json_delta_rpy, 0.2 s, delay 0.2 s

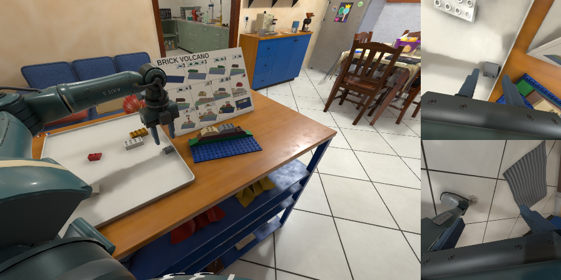R 6 -339 481, -43 0 -90, -69 -64 33, 110. L 432 417 922, -1 0 -100, 93 -37 -1, 46. Base. Head 30 39. Camera 103 43 1291, 67 39 -63, 50 -86 0

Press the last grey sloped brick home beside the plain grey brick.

{"left": {"position": {"x": -0.5, "y": -2.0, "z": -11.0}, "grip": 0.36}}
